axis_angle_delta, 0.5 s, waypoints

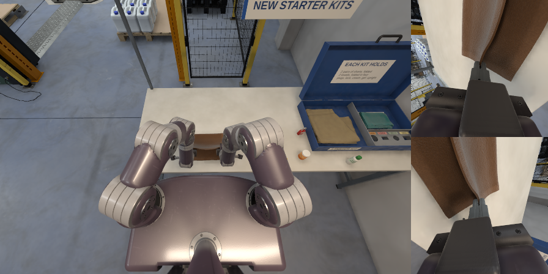R 439 -111 862, 65 0 -76, 76 1 65, 3. L 434 97 864, 66 0 -75, -75 0 -66, 3. Base. Head 0 62. Camera 8 0 1824, 47 0 -88, 0 -100 0

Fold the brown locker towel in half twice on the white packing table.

right position: -3.1 -0.1 -2.2; rotation: 0.00 -1.00 -0.01 3.2; gripper: 0.0
left position: -3.3 -0.1 -2.3; rotation: -0.13 -0.99 -0.06 3.4; gripper: 0.0
base: 0.0 0.0 0.0
